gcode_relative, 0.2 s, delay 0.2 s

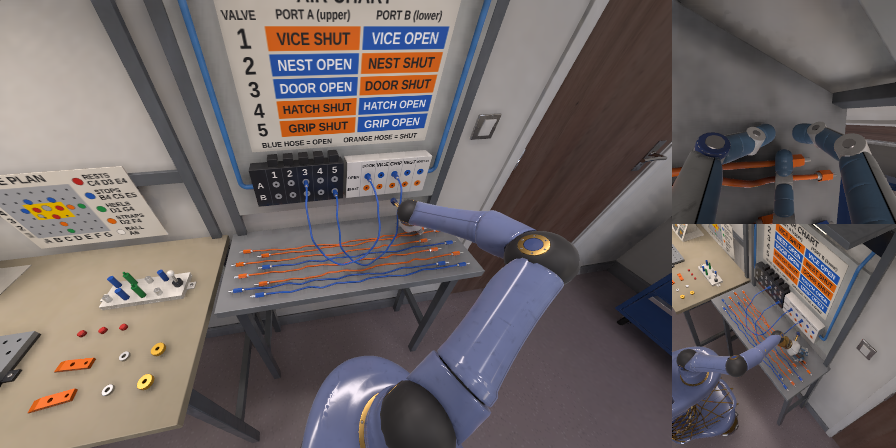R 639 -283 26, 54 -44 -72, -26 -90 35, 21, tips 0 -18 146, 16 9 147, -16 9 146. Base. Head -10 41. Camera 23 136 617, 74 -13 -66, -18 -98 0

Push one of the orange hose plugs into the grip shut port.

G91 G1 X-10.2 Y9.1 Z5.2 A0.0 B0.0 C0.0 S21.2
M100 (middle) 1.7 -0.2 -0.1
